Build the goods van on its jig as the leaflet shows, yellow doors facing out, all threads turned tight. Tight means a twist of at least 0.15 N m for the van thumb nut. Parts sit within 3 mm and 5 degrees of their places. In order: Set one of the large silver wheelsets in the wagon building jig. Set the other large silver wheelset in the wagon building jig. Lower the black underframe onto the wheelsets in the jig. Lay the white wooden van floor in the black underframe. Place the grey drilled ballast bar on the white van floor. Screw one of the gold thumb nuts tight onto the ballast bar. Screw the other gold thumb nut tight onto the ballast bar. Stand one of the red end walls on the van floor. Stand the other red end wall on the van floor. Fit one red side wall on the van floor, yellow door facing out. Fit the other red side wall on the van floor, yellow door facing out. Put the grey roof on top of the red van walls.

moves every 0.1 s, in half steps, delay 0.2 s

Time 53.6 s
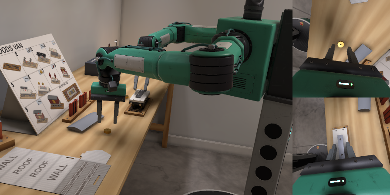C518 R500593565494581441400500509032e544544680 L475605494501600499400501497041e541538430

R481494543527466501509
R480498541527464504500
R480500541526464505500
R478504543526466508500
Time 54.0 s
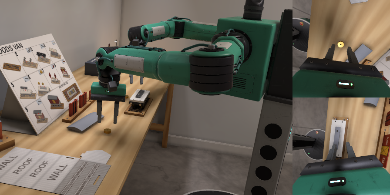C518 R495591574507591459401500483041e541538674 L475605494501600499400501498041e541538430

R480510541526466511500
R480516539526466511500
R480524536524466512500
R484536529523466514500
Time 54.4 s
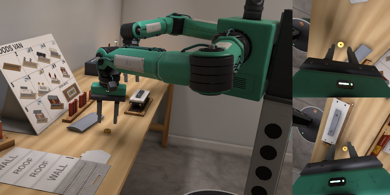C518 R490593583509598480410500457041e539533669 L475605494501600499400501498041e541538430

R488540521520470514500
R493534513514478511500
R499524507507486507500
R503514503504494504500
